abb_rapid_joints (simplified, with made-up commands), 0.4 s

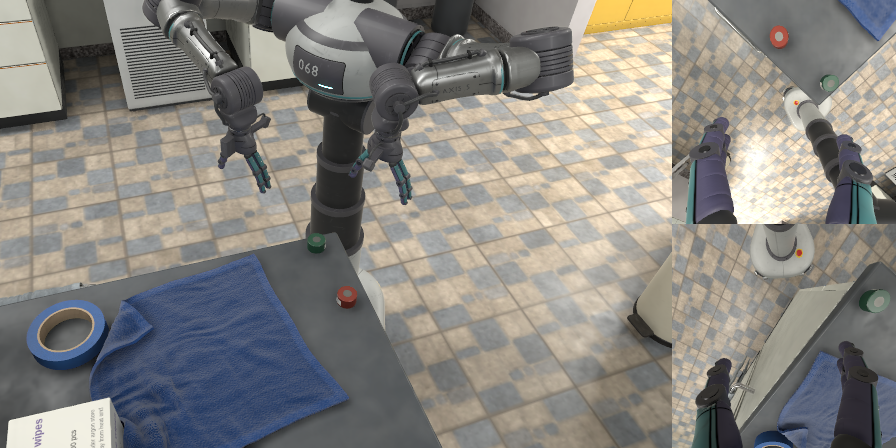R joints 112 12 68 95 -69 -72 -15, 326 -12 121, 0 0 -100, 0 100 0, 83, tips 0 -50 96, 8 49 97, -8 49 97. L joints 151 57 39 123 -63 -79 139, 269 225 184, 0 0 -100, 0 -100 0, 83, tips 0 50 96, 8 -49 97, -8 -49 97. Torso joints 389. Camera 912 513 792, -61 -34 -71, -54 84 6
T_ROB_R: MoveAbsJ [111.8,12.3,67.8,94.6,-69.2,-72.2,-15.2], v10, fine, tool0;
T_ROB_R: g_MoveTo 83.2;
T_ROB_R: Set_thumb [0.0,-49.8,96.1];
T_ROB_R: Set_index [7.6,49.0,96.9];
T_ROB_R: Set_middle [-7.6,49.0,96.9];
T_ROB_L: MoveAbsJ [151.0,57.0,38.6,123.2,-63.2,-78.7,139.3], v10, fine, tool0;
T_ROB_L: g_MoveTo 83.2;
T_ROB_L: Set_thumb [0.0,50.0,96.0];
T_ROB_L: Set_index [7.6,-49.3,96.7];
T_ROB_L: Set_middle [-7.6,-49.3,96.7];
Set_torso [389.4];

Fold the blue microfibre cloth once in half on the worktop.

T_ROB_R: MoveAbsJ [110.5,11.8,68.9,94.4,-72.5,-72.1,-3.2], v20, fine, tool0;
T_ROB_R: g_MoveTo 62.7;
T_ROB_R: Set_thumb [0.0,-36.3,96.3];
T_ROB_R: Set_index [7.6,35.1,97.1];
T_ROB_R: Set_middle [-7.6,35.1,97.1];
T_ROB_L: MoveAbsJ [149.3,57.5,37.9,121.2,-66.1,-76.1,136.4], v40, fine, tool0;
T_ROB_L: g_MoveTo 62.5;
T_ROB_L: Set_thumb [0.0,36.0,96.2];
T_ROB_L: Set_index [7.6,-35.1,97.0];
T_ROB_L: Set_middle [-7.6,-35.1,97.0];
Set_torso [388.4];
